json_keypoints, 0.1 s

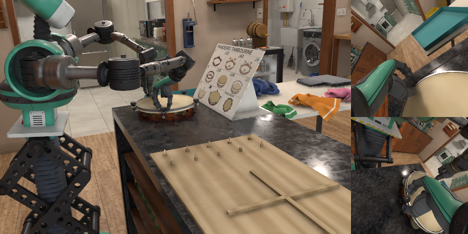R 461 -35 69, -2 5 -100, -65 76 5, 35, tips 15 21 124, 23 71 125, 7 72 126, -10 40 66, -22 39 59. L 437 241 68, 1 4 -100, 13 -99 -4, 35, tips 14 -22 124, 23 -71 126, 6 -72 125, -10 -40 66, -21 -39 59. Base. Camera 258 -1365 444, 18 94 -30, 98 -20 -6
{"right": {"points": [462.4, -41.1, 188.4, 478.4, -56.2, 67.2, 442.7, -14.1, 69.9], "thumb": [15.2, 21.5, 124.1], "index": [23.3, 71.3, 125.2], "middle": [6.6, 72.2, 125.5], "ring": [-10.0, 40.0, 65.6], "little": [-21.7, 39.1, 59.3]}, "left": {"points": [435.9, 236.5, 188.1, 440.2, 213.8, 67.2, 432.9, 268.0, 69.1], "thumb": [14.4, -21.9, 124.2], "index": [23.4, -71.4, 125.6], "middle": [6.1, -71.6, 125.2], "ring": [-9.6, -40.2, 65.8], "little": [-21.1, -39.0, 59.4]}, "base": [0.0, 0.0, 0.000]}

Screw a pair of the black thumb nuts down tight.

{"right": {"points": [461.3, -40.8, 189.5, 477.7, -56.9, 68.5, 442.2, -14.8, 70.6], "thumb": [15.2, 21.2, 124.1], "index": [23.3, 70.7, 125.4], "ring": [-10.0, 40.1, 65.8], "little": [-21.5, 39.1, 59.3]}, "left": {"points": [435.0, 235.8, 189.2, 438.7, 213.3, 68.3, 431.5, 267.5, 70.3], "thumb": [14.5, -22.1, 124.2], "index": [23.2, -71.8, 125.6], "middle": [6.1, -71.7, 125.1], "ring": [-9.8, -40.2, 65.2], "little": [-20.9, -39.0, 59.4]}}
